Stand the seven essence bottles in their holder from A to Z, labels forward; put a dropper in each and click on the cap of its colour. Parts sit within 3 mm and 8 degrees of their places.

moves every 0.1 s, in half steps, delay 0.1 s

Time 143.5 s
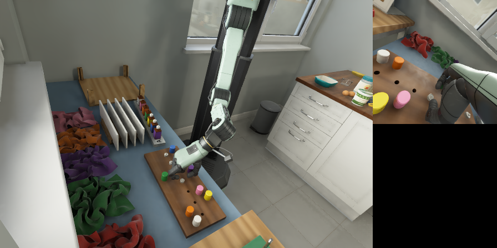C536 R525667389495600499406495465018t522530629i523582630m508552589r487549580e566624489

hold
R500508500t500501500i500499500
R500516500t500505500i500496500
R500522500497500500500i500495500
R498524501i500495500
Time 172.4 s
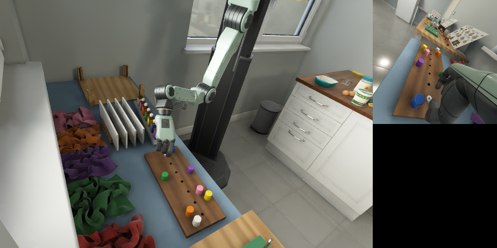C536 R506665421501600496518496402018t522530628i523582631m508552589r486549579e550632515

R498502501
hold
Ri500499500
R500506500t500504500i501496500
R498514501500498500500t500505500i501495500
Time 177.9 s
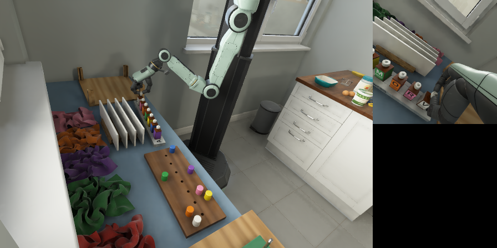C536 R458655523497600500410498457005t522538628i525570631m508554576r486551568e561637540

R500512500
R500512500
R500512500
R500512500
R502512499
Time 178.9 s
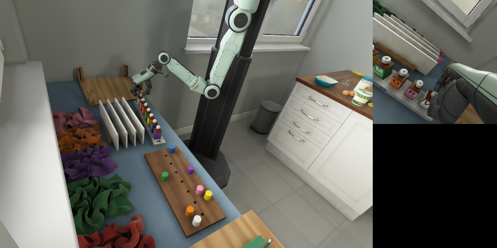C536 R458658523497600500410498457005t522538628i525570631m508554576r486551568e563637540

hold
R502502499t501503499i500497499
Rt500501500i500499500
Rt500499500i500501500
R500500500
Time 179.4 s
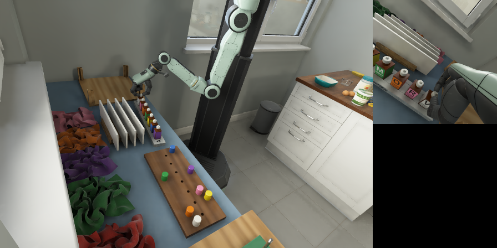C536 R458658523497600500410498457006t522537629i524571631m508554576r486551568e563637540

Rt500499500i500501500
R500498500t500499500i500501500
R500492500t500497500i500503500
R500486500t500493500i499508500m500499503r500499503
R500476500t500491502i498511500m500498508r500499506
R500466500t500490502i498512500m500498509r500499506
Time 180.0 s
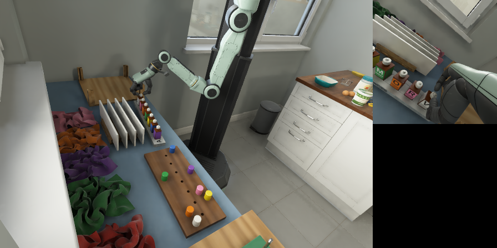C536 R458656523497600500410498457015t522532628i524577631m508553578r486551569e562637540

R500454500t500492501i499509500m500499508r500499507
R500446500t500496499m500500506r500499505
R500450500t500500498m500501504r500498505
R498462501499500498500t500501499
R500480500
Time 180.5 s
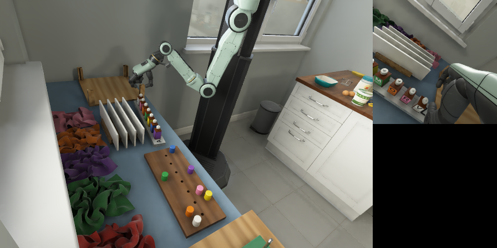C536 R458643523497600500410497457028t522523629i522588631m508552589r486548579e556636540

hold
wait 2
Rt500500501i500502502m500500501
Rt501495509i500509511m499501513
Rt500482518i502523518m498512537
Rt499470518i504531515m499546555
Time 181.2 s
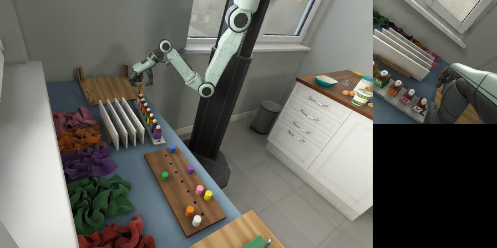C536 R458642523498600500410498457030t522523631i522591635m508552593r486548580e554636540

Rt500471509i507525506m501562545
Rt498483501i507512500m502553521
Rt498492498i505503499m502533503
Rm501515499
hold
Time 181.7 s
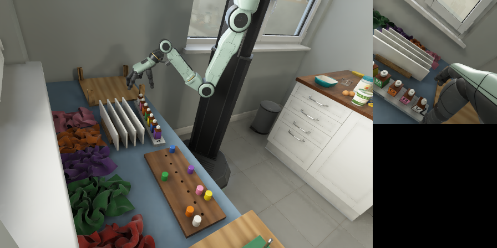C536 R458642523498600500410498457113t520489648i530624650m508618650r486548580e554636540

Rt500504501i500501500m500499500
R502488496t500508501i500499499m500494500
R506470491t500511501i500495499m500491500
R520470466t500511500i500491499m500490500
R542482434t500511500i500491500m500489500
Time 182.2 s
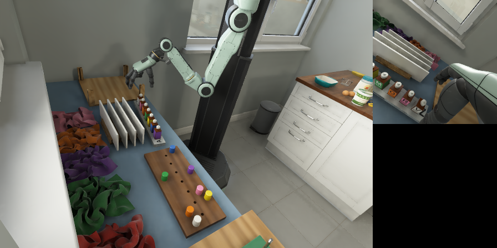C536 R459639522497600500410498457104t520495649i531618650m508619650r486548580e553636540

R557490414t500511500i500490500m500489500
R562494407t500511500i500490500m500489500
R561496406t500511500i500489500m500489500
R559498407t500511500i500489500m500489500
R560500409t500510500i500489500m500489500
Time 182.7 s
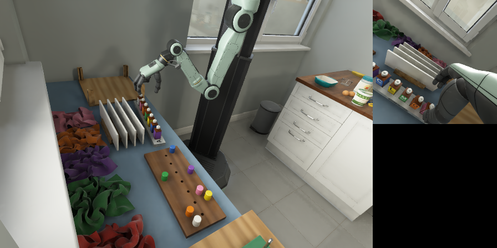C536 R473635499497600501410498457071t520512649i530602650m508602650r486548580e560637536

R559500410t500509500i500489500m500489500
R557500411497500500500t500498500i500498500m500498500
R557500411t500502500i500498500m500498500r500501499
R559500410t500499500i500498500m500498500r501500500
R558500408t500504500i500495500m500495500
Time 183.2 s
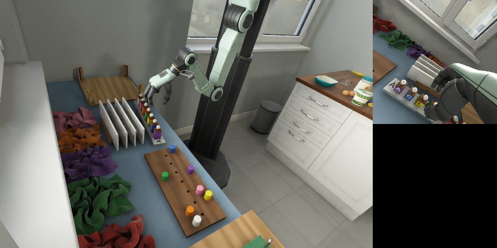C536 R489635474497600500409497458052t520520649i531591650m508591650r486548579e564637533

R561500406t500505500i500496500r500500501
R563500402i500499500m500499500r499500500
R565500398t500501500i500499500m500499500
R567502397t500501500
R568504396t500505499i500497500m500497500r501500498
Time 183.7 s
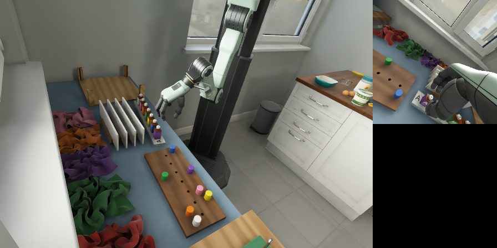C536 R506635447497600500409497458042t520526649i530587650m508586650r486548580e563636522

R567508394t500501500i500499500m500499500r501500500
R567514397m500501500
R565524398i500501500m500501500
R565538401497500500500m500501500
R557552411
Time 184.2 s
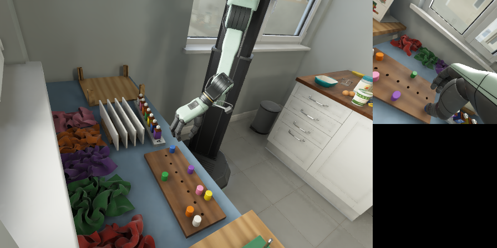C536 R524639418497600500409497458039t520527649i530585650m508586650r487548579e565631505

R543566433
R527570459
R512560482
R502542496
R497520502
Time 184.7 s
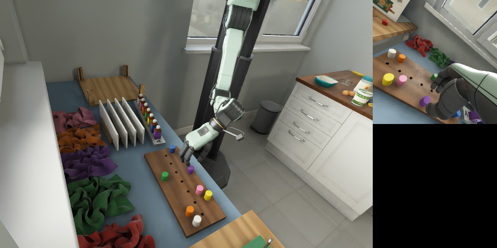C536 R535655402497600500409497458040t520527649i530585650m508586650r487548579e569629499

R497506502
hold
hold
R500510500t500503500i500497500m500497500
R500522500500498500500t500506500i500495500m500495500
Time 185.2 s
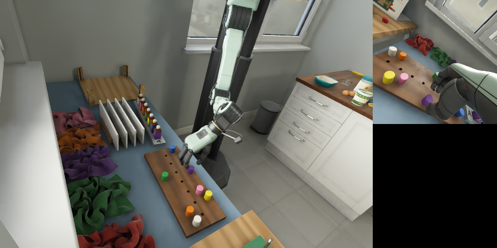C536 R535658402497600499409497458040t520527649i530585650m508586650r487548579e569630501

R498528501
R498528501t500505500i500495500m500495500
R500522500t500504500i500495500m500495500
R500514500t500504500i500495500m500495500
R500506500t500504500i500495500m500495500
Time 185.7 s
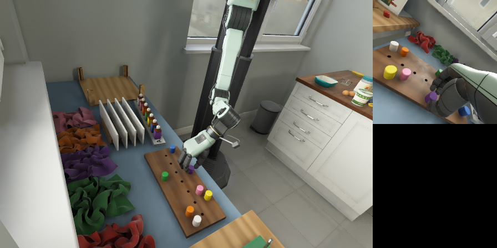C536 R534664402497600499410497457026t520534649i530578650m508579650r487548579e569630502

R500504500t500505500i500495500m500495500
Rt499500500i500500499m500495500
Rt500505499i500498499m500499499
Rt501512496i499494498m500496497r500501497
Rt501515495i499493498m500495497r500500496
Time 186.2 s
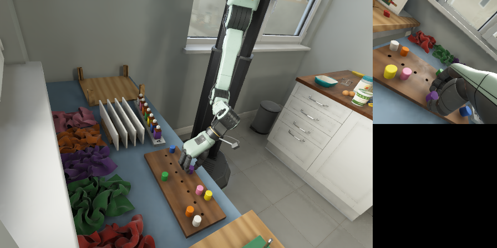C536 R534665402497600499410497457020t520535649i531575650m508574650r487548579e569631503

R500498500t501514496
R500480500i499493498r500500497
R500458503i499492498m499494498r500500497
R491434511r500500497
R479420522t501515496m500493498r500500497
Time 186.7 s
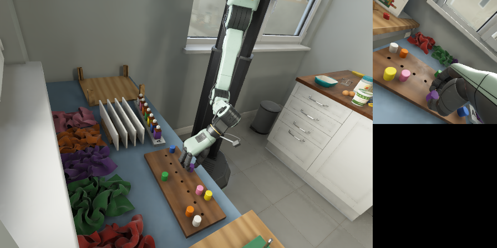C536 R534661402497600499410497457017t520538648i531575650m508574649r487549574e569630502

R459420543t502516496i498491498r500501497
R443430565500500500500t502518495i498491497m500492497r500501497
R430450581i498490497r500501497
R423470589t502518494
R421486592r499501498
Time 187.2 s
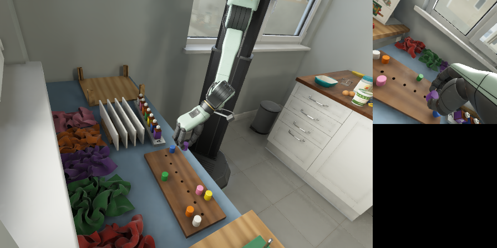C536 R523642416497600498410497457017t520538649i531574650m508574650r487550569e565632506

R421496592
R420502591
R421504590r500501500
R431506583
R442510568500502503500
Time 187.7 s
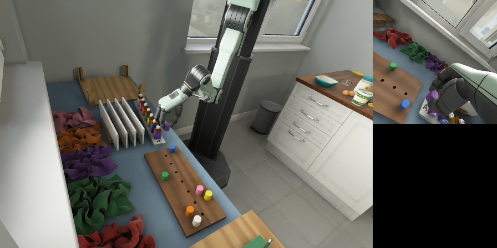C536 R501641442498600498410497457017t520539648i531575650m508573650r486551567e561635520

R464522543
R485530518501500502500
R495524503
R500514500
hold
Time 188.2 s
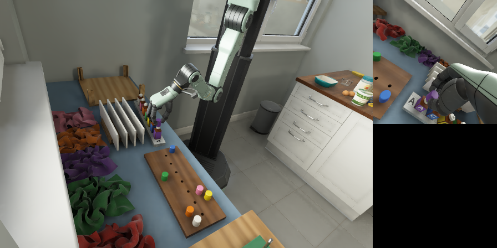C536 R492646452497600498410496457017t520539648i531575650m508573650r486551568e563637528

hold
R500500500
hold
Rt502521493i498488496m500490496
R501502502498500501500t503527490i497485495m499487494
R503506505497500502500t503528489i497484494
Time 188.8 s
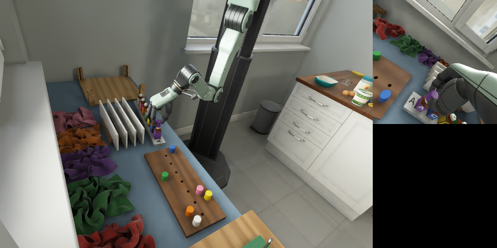C536 R492647452496600498410496457016t520539648i531574650m508573650r486551568e563637528

R502510503t503529489i497483494m499486494
R501510502m500487494
R500512500
R500512500
R500512500
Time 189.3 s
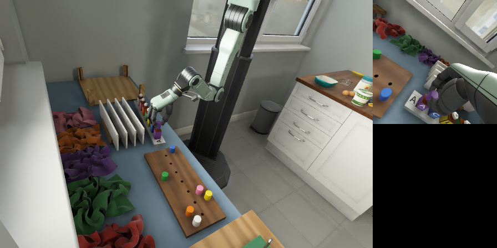C536 R493650452496600497410495457015t520539648i531574650m508573649r486551568e565637531

R500510500
R500510500
R500512500
R500512500
R500512500
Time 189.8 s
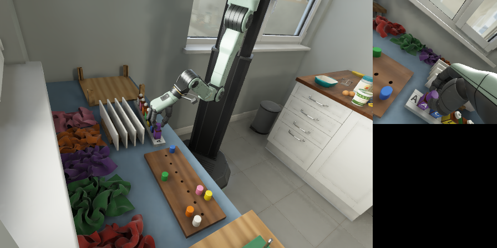C536 R493652452495600497410494457015t520539648i531574650m508573649r486551568e566637532

R500518500
R500522500
R500526500
R501528502
R499502498500500500500i497485495
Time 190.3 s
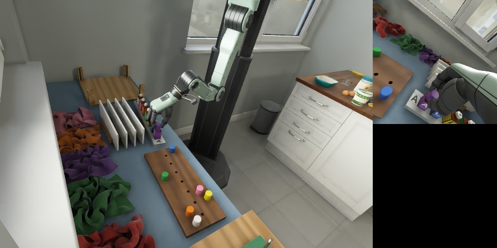C536 R493653452495600496410493457015t519539648i531573650m508572648r486551568e567637533

R499500498502500499500
hold
hold
hold
hold
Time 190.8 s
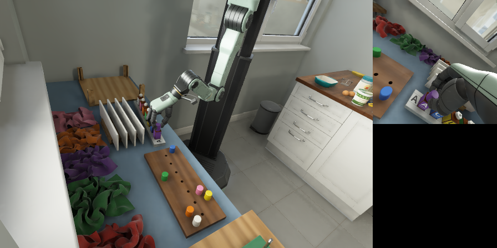C536 R493653452495600496410494457015t519539648i531574650m508572649r486551568e566637532

R501504502502500499500t503524492i498487496m500490496
Rt501509498i499495499m500496499
Rt500499500i500501500m500501500
hold
R501502502i500501500m500501500
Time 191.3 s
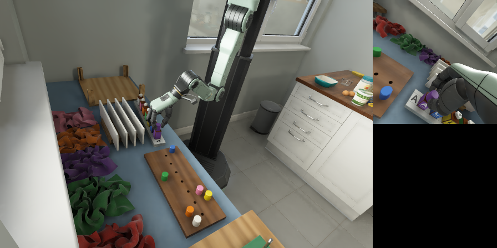C536 R493653452495600496410494457018t520537649i531575650m508574649r486551568e566637532

Rt500499500m500501500
R500498500t500498500i499502500m500503500
Rt500493499i499506499m500507500r500499503
R500494500t500490500i499511499m500512500r500499506
R500488500t500492500i500508500m500509501r500499506
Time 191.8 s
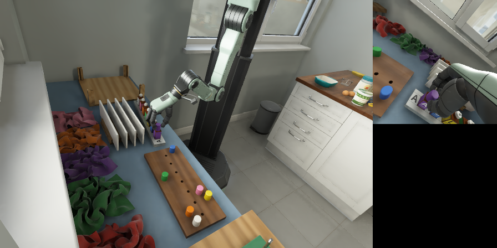C536 R493653452495600497410494457028t519533648i531580650m508579649r486551569e566637532

R500472500m500504501r500499507
R505460494i500500501r500499506
R528464470502500499500i500499500r500499505
R553478443503500498500
R572496422503500498500
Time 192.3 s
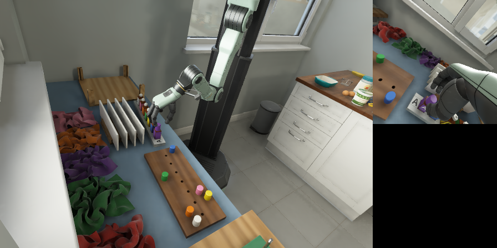C536 R497645448496600497410495457040t519526648i531586650m508585650r486549579e564637528

R578512416502500496500
R563538433502500496500
R542560456
R521560478
R505546494499500498500
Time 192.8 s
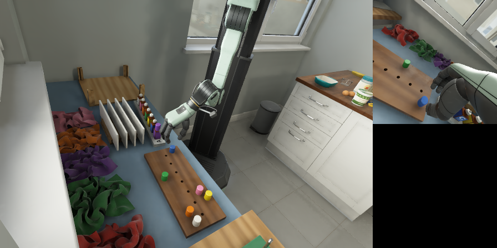C536 R513654431497600500409498458040t519526648i531585650m508585650r486549580e565635520

R500524500
R500508503
hold
hold
R499510498t500501500i500498500m500498500
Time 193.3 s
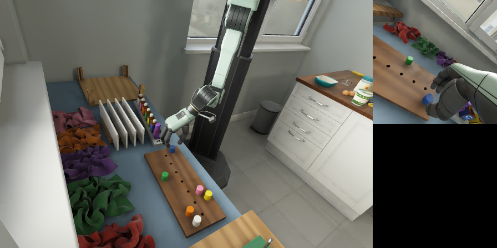C536 R513658431498600499409498458040t519526648i531585650m508585650r486549580e566636522

R499520498t500504500i500495500m500495500
R500526500498498501500m500495500
R500524500t500504500i500495500m500495500
R500518500t500503500i500495500m500495500
R500512500t500503500i500495500m500495500
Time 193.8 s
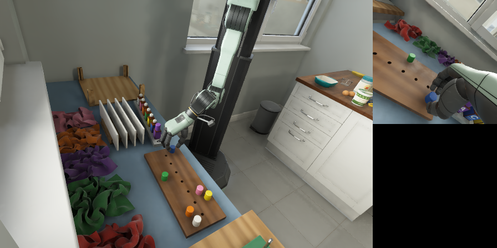C536 R513664430498600499410497457030t520531648i531580650m508579650r486549580e567636524

R500508500t500504500i500495500m500495500
R500504500t500504500i500495500m500495500
Rt500504500i500495500m500495500
Rt500499500i500497500m500499500
Rt500506498i499497498m500497498r500500499
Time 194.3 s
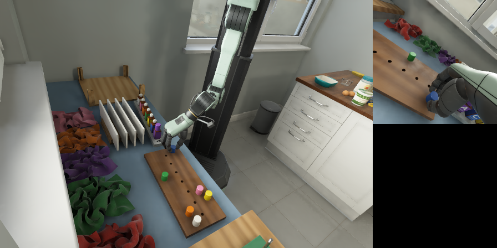C536 R513665430498600498410497457020t520534649i531573650m508573650r486549580e567636525

Rt501514496i499495498m500494497r500500496
R500498500t502520494i499492497m500492496
R500482500r500500496
R498460501i498491497m500492496r500500497
R495436503r500500497
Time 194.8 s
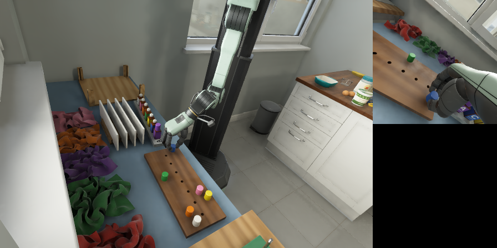C536 R513662430497600498410497457017t520536648i531573650m508572649r486549575e567636525

R490418510m499492497r500501497
R477410526r500501497
R462412546
R446434565r500501497
R434462580503502500500
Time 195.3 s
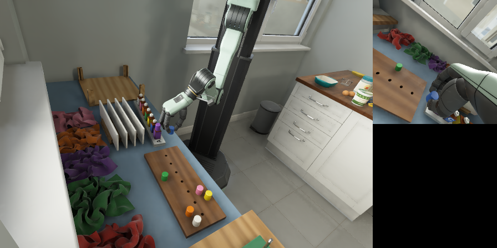C536 R507640438497600498410497457017t520536648i530573650m507572649r486550571e563635519

R427486588
R429502587t501517496i499490497r500501498
R438516575
R451528562
R471534535
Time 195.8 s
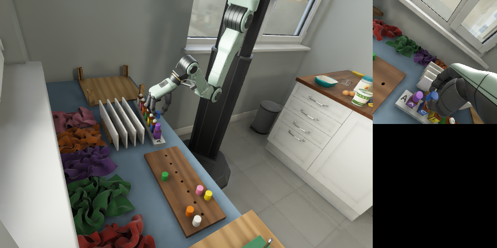C536 R489640460498600499410497457017t520537648i531572650m507572649r486552567e561636527

R491536511
R500526500
R502514499
hold
hold
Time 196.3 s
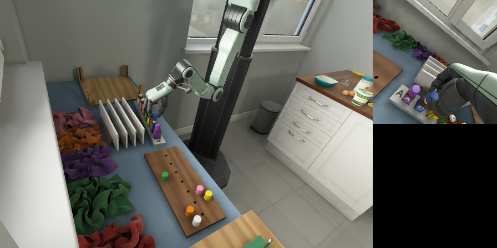C536 R486646463497600499410497457016t520537648i531572650m507572649r486552567e564637532

hold
R503502500t501525491i497487495m500489495
R504502502497500500500t502527490i497485495m500488495
R504504502496500498500t502529489i497484494m500486494
R501508502t502528490
R500512500t502525492i498485495m500487495
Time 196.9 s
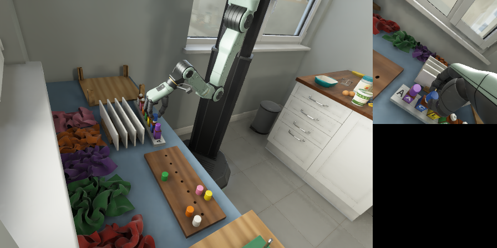C536 R487647464498600498410497457016t520538648i531573650m508572650r486552567e565637533

R500512500t501519494i498488496m499490496
R500512500m499490496
R500510500
R500510500
R500512500
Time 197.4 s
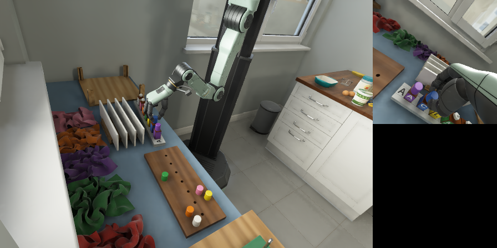C536 R487650463498600497410497458016t519537648i531572650m508571650r486552567e566637534

R500512500
R500510500
R500512500
R500516500t502523492i497487495m500489495
R500520500t502526491i497485495m500488495
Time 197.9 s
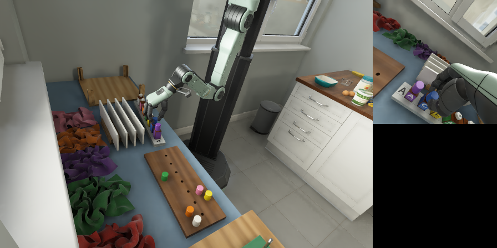C536 R487652463498600497410497458016t519537648i531572650m508571650r486552567e567637535

R500524500t503529489i497484494m500487494
R501526502
R499502498500500500500i498485495m499486494
R502500499502500499500
hold
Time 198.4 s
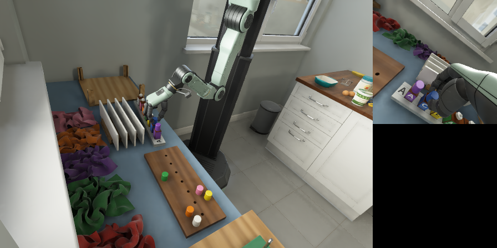C536 R487652463497600497410496458015t519537648i531572650m508571649r486552567e567637535

hold
hold
hold
R500504500502500499500t502521494i497490497m500490496
R501506502t501506499i499497499m500497499
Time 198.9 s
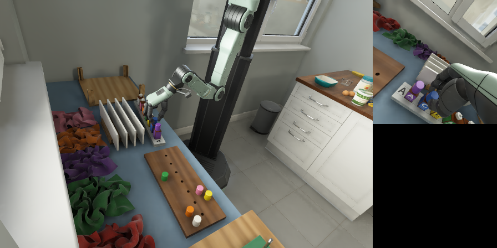C536 R487652463497600497409496458015t519537648i532571650m507570649r486552567e567638535

R503504500t500499500i500501500m500501500
hold
R500502500i500501500m500501500
R500500500t500500499i500501500m500501500
Rt500497500i500503500m500503500
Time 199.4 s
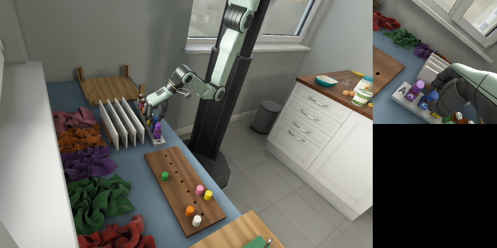C536 R487653464498600498409497458019t519535648i532573650m507572649r486552567e567638535

R500498500t500493500i500509500m500510500r500498504
R500494500t500490501i499513500m500515500r500497507
R500486500t500493500i499509499m501511500r500498509
R500472497t500498500i499504499m501504500r500499507
R508460490500498500500i499500500r500500505
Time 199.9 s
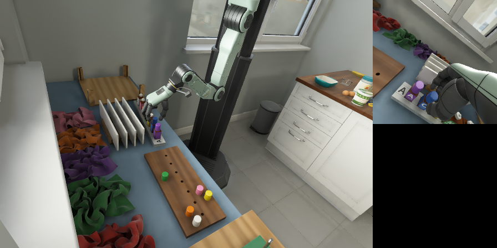C536 R487651464498600498409497458041t519526648i531585650m508586649r486549574e567637535

R530466459500494500500r500500503
R555482425502490499500
R570490402502486499500
R576494393502484499500
R578496391499484498500
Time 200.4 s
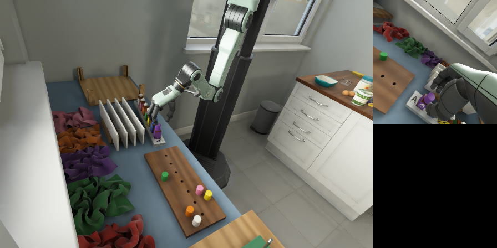C536 R497644449498600498413497451040t519526648i530585650m508586649r486549579e563636527

R576498393499486498500r500500501
R576500393499486498500
R578500391499484498500
R578500391499484498500
R576500393499484498500
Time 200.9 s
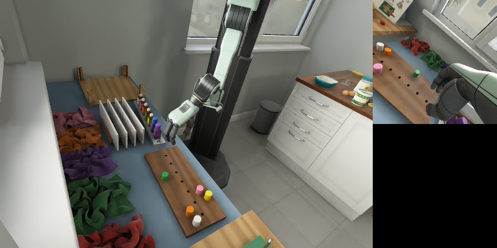C536 R518644419498600499420498440040t519526648i530585650m508586649r486549580e563633511

R576504393499484498500
R577508394497484500500
R577516394497484500500
R574524397497486500500
R565536408497488500500
